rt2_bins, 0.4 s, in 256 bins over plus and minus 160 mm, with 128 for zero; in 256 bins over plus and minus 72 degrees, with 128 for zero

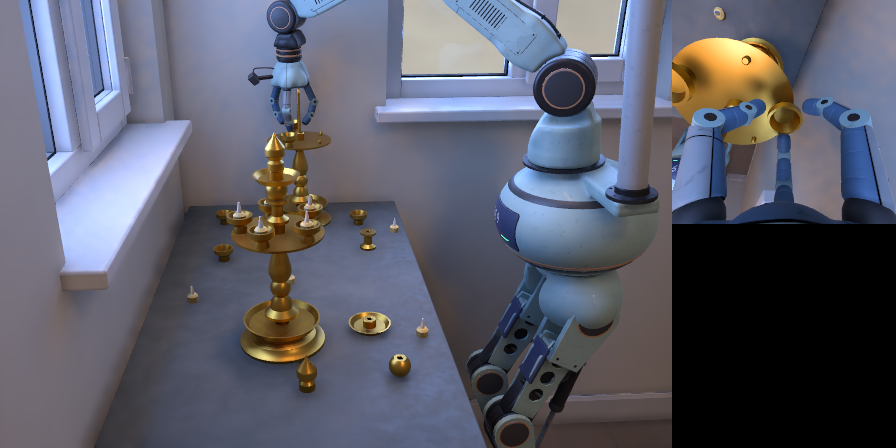R 546 -273 238, -2 -7 -100, -19 -98 7, 49, tips 0 -32 146, 28 16 147, -28 16 147. Base. Camera 525 1345 648, -5 -92 -39, -100 5 -1

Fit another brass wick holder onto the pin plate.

0 128 128 130 128 128 128 166 128 128 128 128 128 128 128 128 128 128 128 128
